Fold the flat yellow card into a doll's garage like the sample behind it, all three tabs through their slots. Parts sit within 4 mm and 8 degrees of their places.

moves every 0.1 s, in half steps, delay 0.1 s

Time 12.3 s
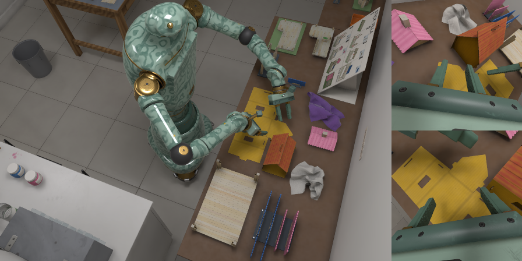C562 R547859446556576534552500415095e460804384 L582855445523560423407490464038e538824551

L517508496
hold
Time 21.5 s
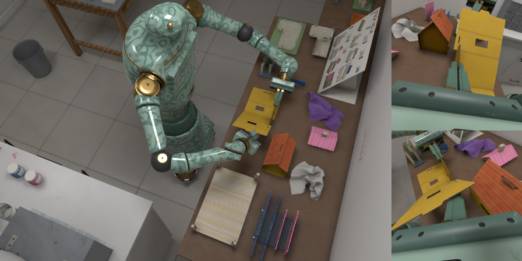C562 R543842425557553563574500433000e441802377 L569853466464531412407500538001e537827565

hold
hold
R496500493 L490498479516500494500
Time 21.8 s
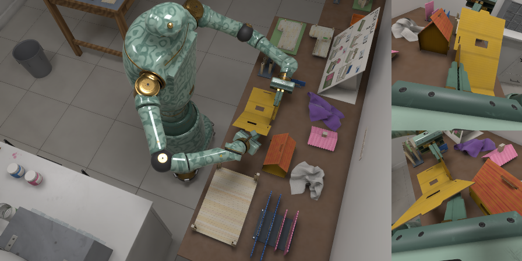C562 R543842425557553563574500433000e441802377 L569853466464531412407500538001e537827565

R494502487 L483498459531500487500e514476477
R491506484 L478500447537500484500
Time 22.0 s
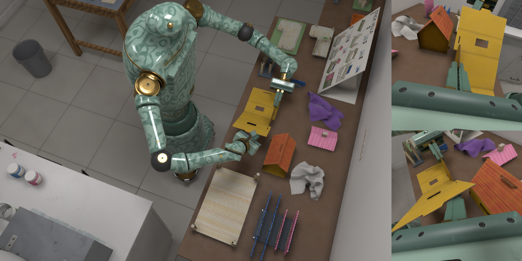C562 R543843424557553562574500433000e441802377 L568852464465538414407500538001e537826564

R493510485 L478502447537500484500
R496514490 L479506449538500486500
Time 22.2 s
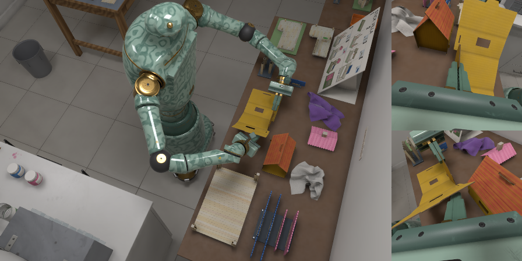C562 R542843422557553563574500433000e440802377 L566852458467551420407500538001e539823561

R499516493 L479508449538500486500
R499520496 L478512450537500484500
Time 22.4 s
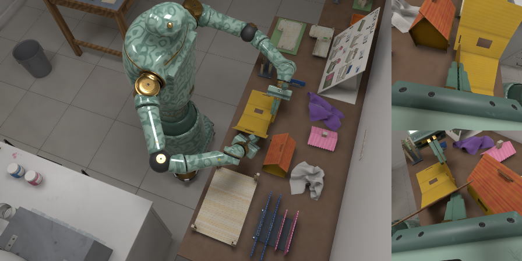C562 R541845421557553563574500433000e439803377 L563853452472566431407500538001e542815552

R499522498 L477514449537500484500
R500524503 L478518450535500485500
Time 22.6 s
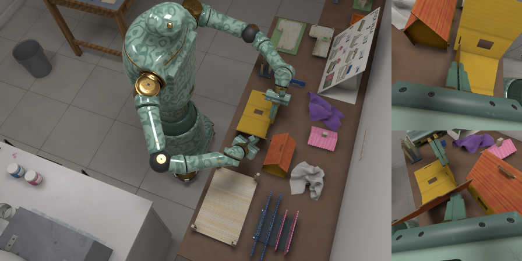C562 R541847421557553563574500433000e439804377 L561854448475574438407500538001e542813548

R502524509 L481520453534502487500
R511510525 L488514471522500492500
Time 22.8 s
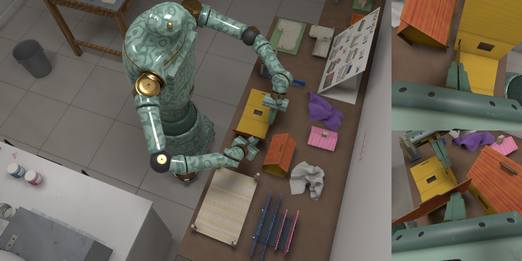C562 R541850422557553563574500433000e440806378 L559856442480585451407500538001e541806535

R520494544
R522490553e531490505 L500508500
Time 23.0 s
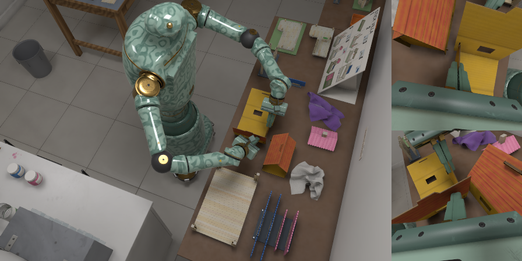C562 R543850424557553563574500433000e440806378 L558856440481587454407500538001e540804532

R521492548
R514496538
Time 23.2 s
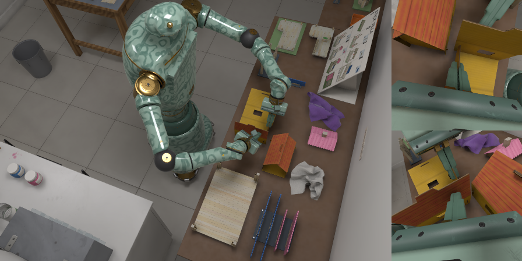C562 R545849431557553563574500433000e445805379 L558856440481586453407500538001e540805532

R513498534
R511502528
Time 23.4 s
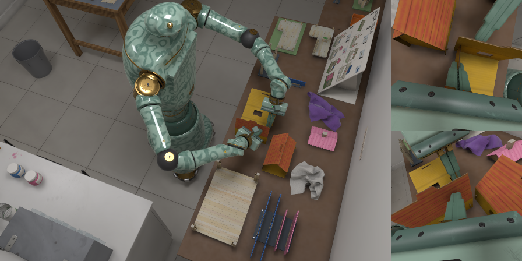C562 R547849434557553562574500432000e447805379 L558856440481586454407500538001e540805532

R510502523
R507502518
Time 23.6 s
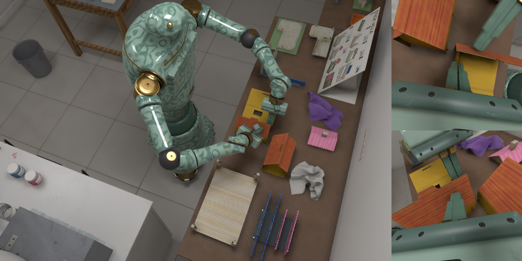C562 R548849436557553562574500432000e448805380 L558856440481586453407500538001e540805532

R506504516
R506506513
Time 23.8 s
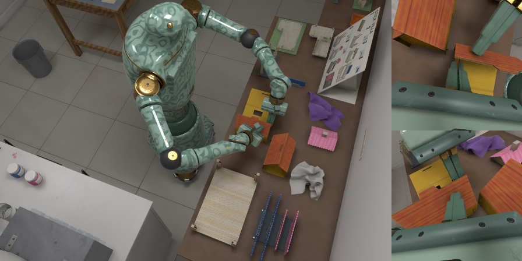C562 R548850438557553562574500432000e450805380 L558856440481586453407500538001e540805532

R505508512
hold
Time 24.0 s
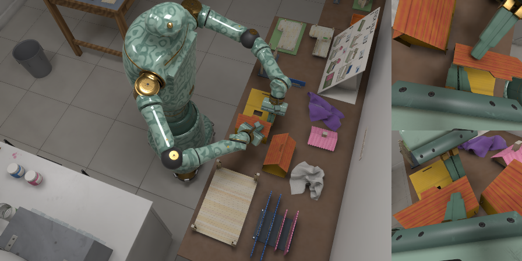C562 R549850439557553563574500433000e450805381 L558856440481586453407500538001e540805532

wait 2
R500504500 L499504498502500499500
R499504498 L499504498502500499519
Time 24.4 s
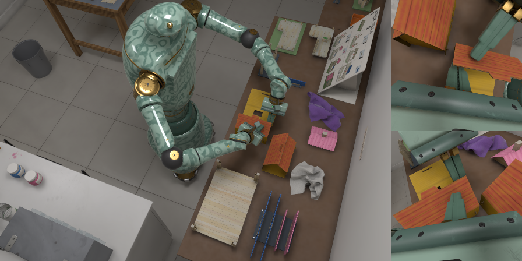C562 R549851440557553562574500432000e451806381 L558856440481586453407500538001e540805532

hold
L499502498
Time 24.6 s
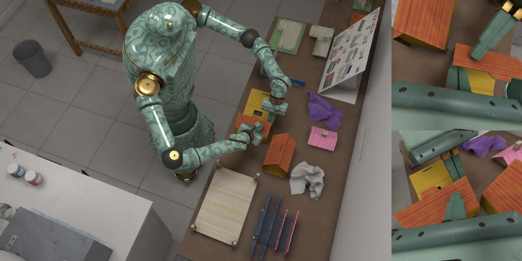C562 R549851440557553563574500433000e451806381 L558857440481587454408500538019e540805532

hold
L501492504
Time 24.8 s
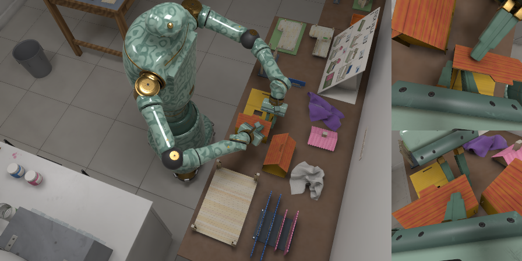C562 R549851439557553563574500433000e451806381 L558857440481587454407500538020e540805532

L509470529498500501500
L519448558494500502495
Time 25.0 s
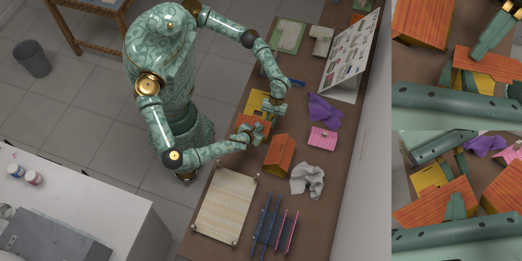C562 R549851439557553563574500433000e451806381 L558856441481587454407500538020e541804534

L524462582490500504500
L524494595485500507495
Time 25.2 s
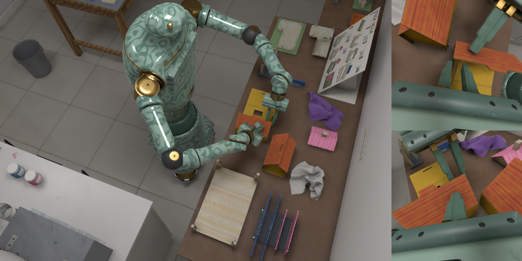C562 R549851439557553563574500433000e450806381 L561850448481585452407501538015e545803544

L524514601484500509500
L525516602482502507497
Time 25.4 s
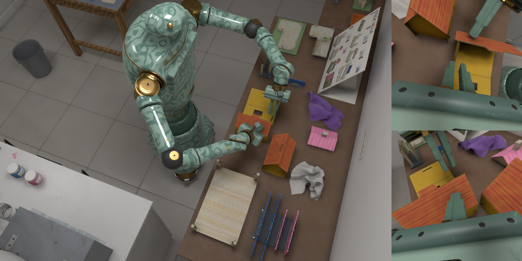C562 R549851439557553563574500433000e450806381 L564850458479582447407500537011e546806556

L525514602482502507500
L524516601484500509500
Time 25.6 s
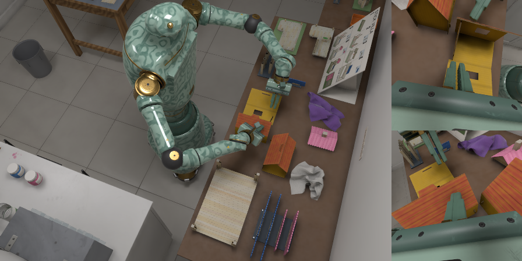C562 R549851439557553563574500433000e450806381 L566852466477579443407501538006e546808562

L524516601484500509500
L524520598482500507494
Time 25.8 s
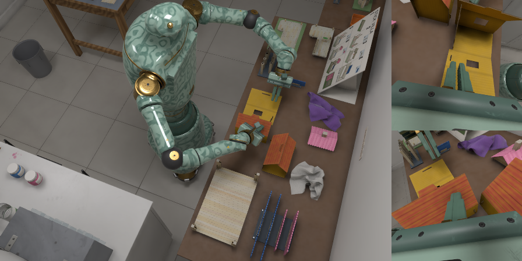C562 R549851439557553563574500433000e450806381 L569853476475575439407500538006e544811572

L521538585482500507500
R500500500 L517562565485500507500
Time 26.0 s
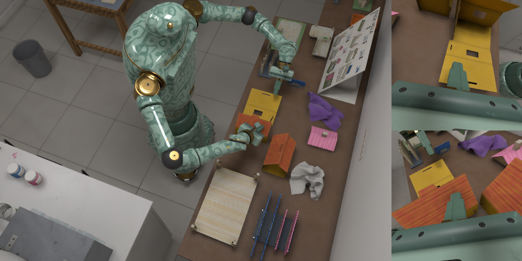C562 R549851439557553563574500433000e450806381 L572855487473570434407500538000e542813580

L509586537487502506500
L503592516490500504500
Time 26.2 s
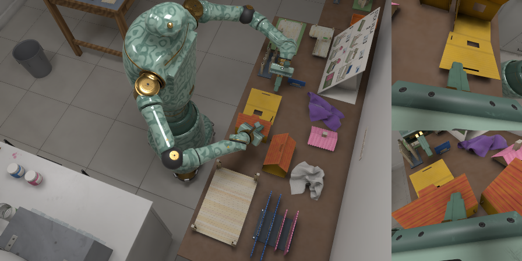C562 R549851439557553563574500433000e450806381 L574861494472566430407500538000e539816584

L500564503494500502500
L500524500
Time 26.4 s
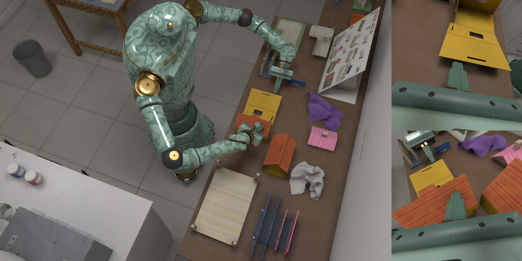C562 R549851439557553563574500433000e450806381 L574873496470562427407500538000e537822582

hold
hold
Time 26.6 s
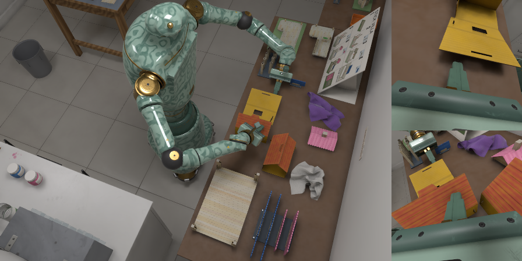C562 R549851439557553563574500433000e450806381 L574874496470561427408500538000e537823582

hold
hold
L500498500
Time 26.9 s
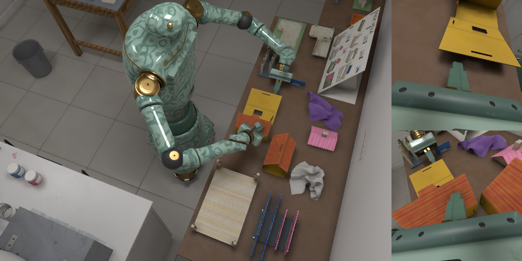C562 R549851439557553563574500433000e450806381 L574874496470562427408500538000e537823582

hold
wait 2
L489498475
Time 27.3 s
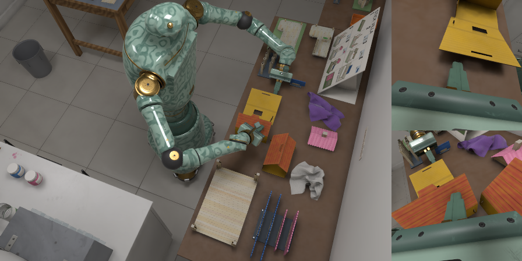C562 R549851439557553563574500433000e450806381 L574874496470562427408500538000e537822582

L478498453
L473498441497500500500
